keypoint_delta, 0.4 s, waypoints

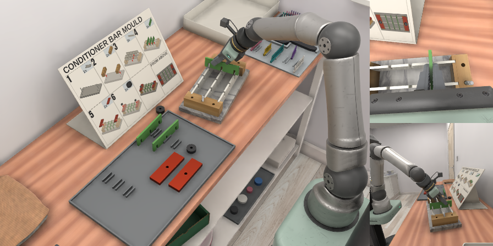R 109 963 1227, -56 79 26, 42 0 91, 5. Camera 1062, 0 72 69, 100 0 0

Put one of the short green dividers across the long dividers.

R500511500502499504498499495
